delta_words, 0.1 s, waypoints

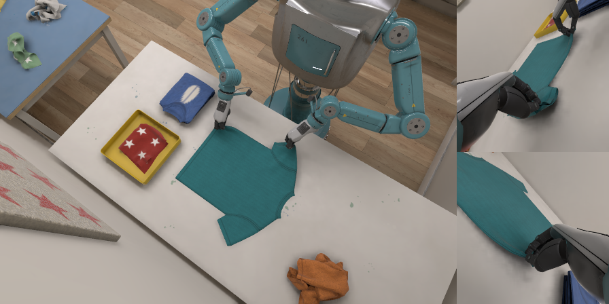R -77 1166 557, -4 100 -6, -44 -7 -90, 0, tips 17 46 121, 23 57 125, 5 55 124. L 209 1133 454, -7 99 -8, 83 10 54, 0, tips 14 -48 121, 22 -54 125, 4 -54 125. Base. Camera 1196, -4 94 35, 100 5 0

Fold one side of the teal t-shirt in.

R right 9 up 7 away 13 tipaway 0t503522488i497481491m500493496 L right 2 up 25 away 3 ccw 1t505476487i497521489m501511495 B499500500
